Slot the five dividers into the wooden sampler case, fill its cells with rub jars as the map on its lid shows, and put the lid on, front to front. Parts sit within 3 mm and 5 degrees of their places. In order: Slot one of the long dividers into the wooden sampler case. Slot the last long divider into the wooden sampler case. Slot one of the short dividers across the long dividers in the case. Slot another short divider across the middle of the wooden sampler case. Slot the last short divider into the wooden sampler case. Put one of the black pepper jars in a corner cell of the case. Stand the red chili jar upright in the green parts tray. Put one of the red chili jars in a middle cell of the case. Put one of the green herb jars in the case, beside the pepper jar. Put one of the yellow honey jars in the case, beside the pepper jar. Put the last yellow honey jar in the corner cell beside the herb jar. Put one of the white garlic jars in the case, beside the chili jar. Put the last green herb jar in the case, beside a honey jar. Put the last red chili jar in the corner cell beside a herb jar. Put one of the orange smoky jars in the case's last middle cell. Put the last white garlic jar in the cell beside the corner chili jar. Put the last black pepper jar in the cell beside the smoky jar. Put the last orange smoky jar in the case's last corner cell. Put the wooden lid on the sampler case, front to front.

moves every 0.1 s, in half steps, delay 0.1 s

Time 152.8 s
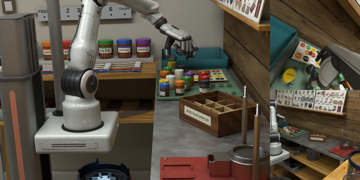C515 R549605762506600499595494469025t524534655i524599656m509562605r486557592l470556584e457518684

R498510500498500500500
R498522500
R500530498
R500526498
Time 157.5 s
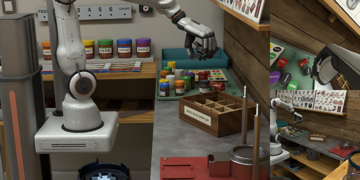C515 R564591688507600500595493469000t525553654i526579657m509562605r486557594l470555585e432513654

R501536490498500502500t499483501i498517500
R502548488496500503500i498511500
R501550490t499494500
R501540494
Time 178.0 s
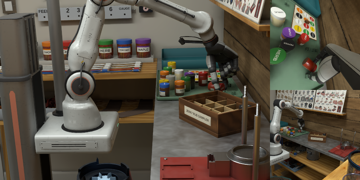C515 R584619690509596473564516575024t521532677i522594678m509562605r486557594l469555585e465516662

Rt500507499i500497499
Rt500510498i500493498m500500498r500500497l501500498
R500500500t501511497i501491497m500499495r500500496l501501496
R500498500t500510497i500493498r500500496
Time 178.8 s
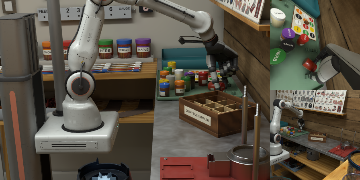C515 R584617691510596475565513575021t521535677i521593678m509561598r486557587l470557579e463516661

R494482497507500495500i501494499r500502498l500500499
R496482498507500495500t500506499m500501500
R494482499509500493500r499501500
R492482501509500493500m500500501r499500501l501500501
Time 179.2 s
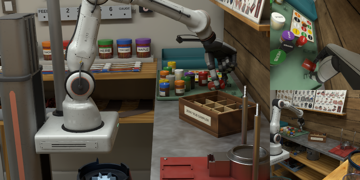C515 R584614691515597480565506576022t521535677i522594679m509562596r486559585l469557577e459515660

R490480503507500495500m500500501
R487480506504500497500
R485480510
R482482512t500505499m500500501r500500501
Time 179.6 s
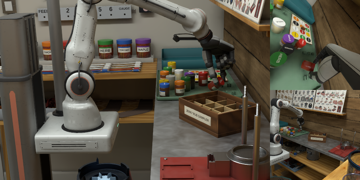C515 R582610692519597484565500576021t521535677i522594679m509562596r486559586l470557578e454514659

R485486510
R487488508
Rm500500501l500499501
hold
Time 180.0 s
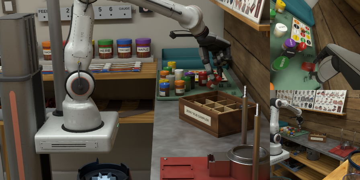C515 R579607695519597484565500576021t521535677i522593679m509562597r486559587l470557578e452513659

hold
hold
hold
R498502500
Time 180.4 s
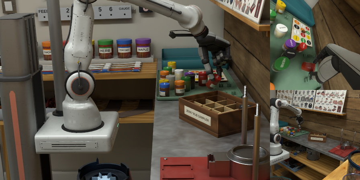C515 R579607695518597484565500576021t521535677i522593679m509562598r486558587l469556579e452513659

R498506500
R498508498
R498504500
R494502503
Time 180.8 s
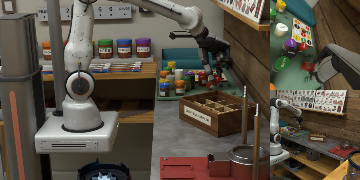C515 R579609695518597484565500576021t521535677i522593679m509562598r486558587l469556579e452513660

R489498507
R487496508
R485498508
R485498510
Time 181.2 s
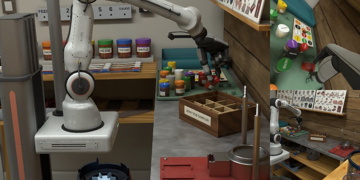C515 R577609696518597484565500576021t521535677i522593679m509562598r486558587l469556579e451513660

R485498510
R485500510
R487502510
R487502508
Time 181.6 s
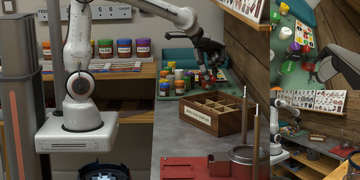C515 R574609699519597484565500576021t521535677i522593679m509562598r486558587l469556579e448513659

R487504506
R489504505
R491506505
hold
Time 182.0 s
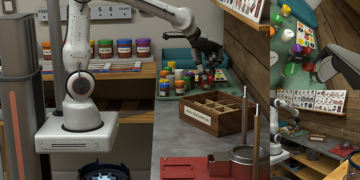C515 R572609701519597484565500576021t520535677i522593678m509562598r486558587l469556579e447513659

hold
hold
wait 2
R496502499495508493500
R494502499488516486500
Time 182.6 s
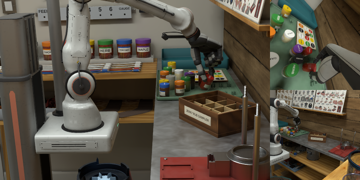C515 R572610701519597484566500575021t520535677i522593678m509562598r486558587l469556579e446513659

R494500503486516486500
R496500503486514486500
R498502502488514486500
R498502504488512486500
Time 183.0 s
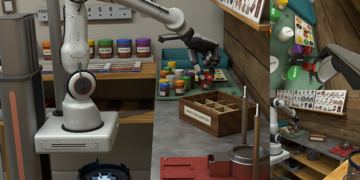C515 R571610701525593473573500568021t521535677i522593679m509562598r486558587l469556579e443512659

R498502504487512488500
R498504504485514488500
R498504504485514488500
R499506506483516488500
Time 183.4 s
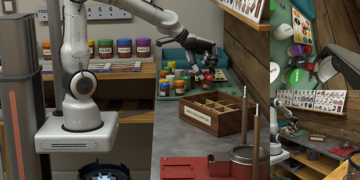C515 R571610702531587461581498559021t520535677i522593678m509562598r486558587l469556579e443512659

R501510506478520485500t502505500
R501508506482516486500
hold
hold
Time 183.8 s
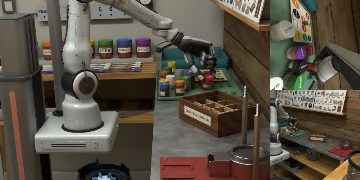C515 R571611703533578447587497550022t520535677i522593678m509562598r486558587l469556579e447513663

R501502496
hold
hold
hold
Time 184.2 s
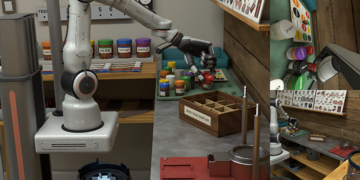C515 R572611702533578447587497550021t520535677i522593678m509562598r486558587l469556579e447513663

R496500499506500503500
R496500501511500507500
R494500501515500510500
R494500501517500510500
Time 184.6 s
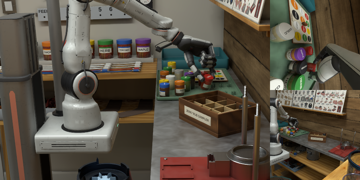C515 R571611703530583452587497550021t520535677i522593678m509562598r486558587l469556579e446513662

R494500503519500510500
R494500503519500510500
R494500503519500510500
R496500501519500510500
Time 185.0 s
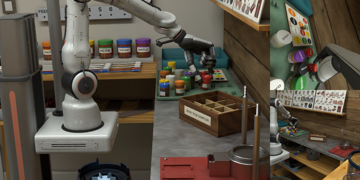C515 R569611705523590464587498550021t521535678i522593678m509562598r486558587l469556579e444513660

R496500501517500508500
R496500501515500508500
R496500501513500508500
R498500500509500505500
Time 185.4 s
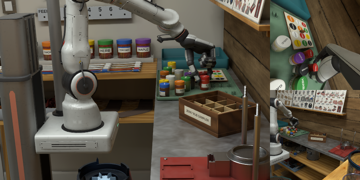C515 R568612707518595473587498550021t522535678i522593678m509562598r486558587l469556579e444512660

R498500500
R498500500502500500500
hold
hold
hold
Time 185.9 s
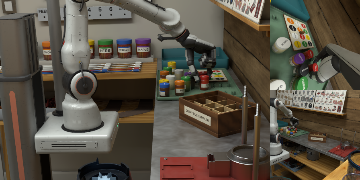C515 R568612707517596476587497550022t521534677i521593678m509562598r486558587l469556579e444512660

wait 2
Rt500503499i500497499
Rt500499500i500499500
R498498498i500501500
Rt500498500i500502500
Rt500498500i500502500
Rt500497500i500503500
Rt500496500i500507500m500500503r500499502l500500502
Rt500498500i500506500r500499504
Rt500500499m500500503r500498504l501500502
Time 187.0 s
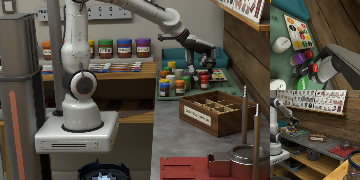C515 R568612707517596476587497550030t521530677i522601679m509562600r486558589l469556581e443512660

Ri499500499m499500503r500500503l501500502
Rt500501499m499500503r500500503l501500502
Rt500501500m500500503l500500502
Rm500500503l500500502
Rl501499501
R500496500l501499501
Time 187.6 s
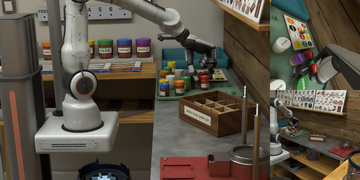C515 R568612707517596476587497550029t521532677i521601678m509561605r486557593l469556584e443512660

hold
R498490498
R498482498
R498468498
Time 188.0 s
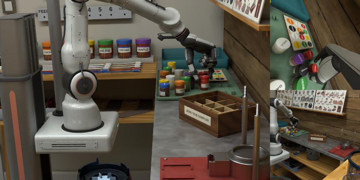C515 R568610707517596476587497550029t521532677i521602678m509561605r486557594l470555584e443512659

R498452498
R498444498
R500450498
R500464500
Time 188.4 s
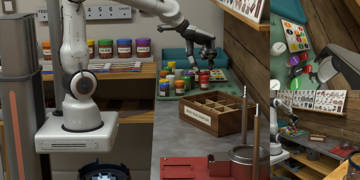C515 R568600707517596476587497550028t521532677i521602678m509561605r486557594l470555584e440512658

R500476500
R498486498
hold
hold
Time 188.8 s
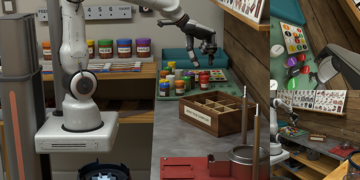C515 R568596707517596476587497550028t521532677i521602678m509561605r486557594l470555584e439512658

hold
hold
hold
R500500498
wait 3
Rt500499500i500502501
Rt500489502i500513503
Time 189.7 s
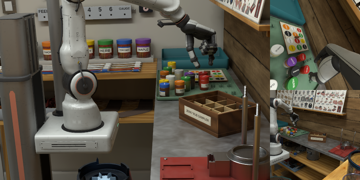C515 R568597707517596476587497550029t521532677i521602678m509561605r486557594l470555584e440512658

Rt500472502i500527502
Rt500464500i500539498
Rt501465497
Rt500477496i500520496
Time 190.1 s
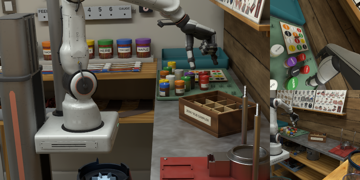C515 R568597707517596476587497550084t521496678i521641678m509562605r486557594l470555584e439512658

Ri501507498
hold
hold
R498498500502504500500t500510502i500490502
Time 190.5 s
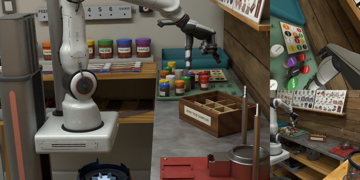C515 R568596707517596476587497550099t521484675i522648676m509562606r486557594l470555584e439512658

R500498502502508498500t500515502i499484502
R501500506504514499500t500516501i499483501
R501502508506522499500t500511500i500488500
R501500510506528499500t500510500i500489500
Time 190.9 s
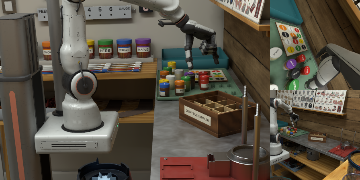C515 R568597708515596478592495539072t521502677i521629678m509562606r486557594l470555584e440512658

R500500512508532499500t500512500i500487500
R502500514508534497500t500511500i500488500
R504500515508534497500t500510500i500488494
R502500514508534497500t500509498i500488485
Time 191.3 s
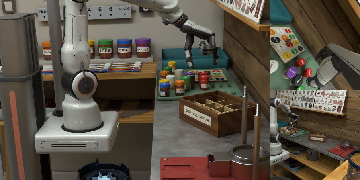C515 R569597712510598481599492515052t521514677i521613677m509562606r486557594l470555584e444512660

R502502514508534497500t500509494i502488480
R502500514508534497500t500510487i502491485
R500500514508534499500t501509484i502497493
R500500514508534499500t500503491i501498498
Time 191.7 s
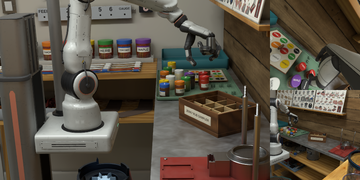C515 R569598715508599485599491491033t522526668i523600657m509562606r486557594l470555584e447513663

R502502514508534499500t501504490
R502502512508534499500t501504494i500499500
R500502512508534499500
R500502512508532499500t500499502i500499500
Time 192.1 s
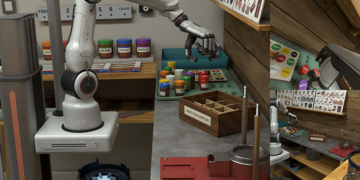C515 R569598719505599491592492461027t523532655i524599656m509562606r486557594l470555584e454514669

R500502512506532499500t499500502i500498499m500500497r500500498l500501498
R500506512506528499500t500500501i500499500m500501500r500500501l501500500
R501512510506524499500t500502499i500499500m500500499r500500499l500500499
R499520504504516501500t501501498i500499500m500500498r500501497l500500498
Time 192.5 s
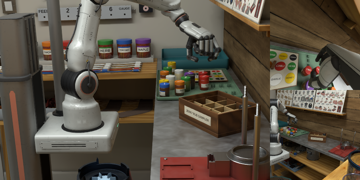C515 R570600722505600496581493442027t523532657i524598656m509562605r486557593l470555584e459516674

R498528502502508500500t501501498i500501500m500500501r500500501l500500501
R498524500t500500499i500500499m500500501r500500501l501500501
R498516500t500502499m500500499r500500499l501500500
R498506498500500500500t500501499i500501500m500500501r500500501l500500501
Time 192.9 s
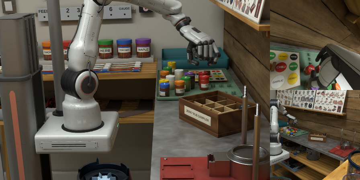C515 R570605723505600496579494439026t523533655i524598656m509562605r486557593l470555584e461517676

Rr500500501l500500501
hold
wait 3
R500506500
R500516500
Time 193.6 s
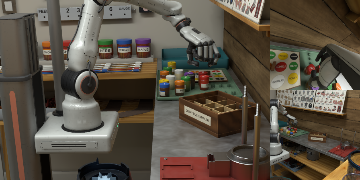C515 R570606723505600496579494439025t523534654i524599656m509562605r486557594l470555585e461517676

R498526498
R498528498
R498522498
R498512498
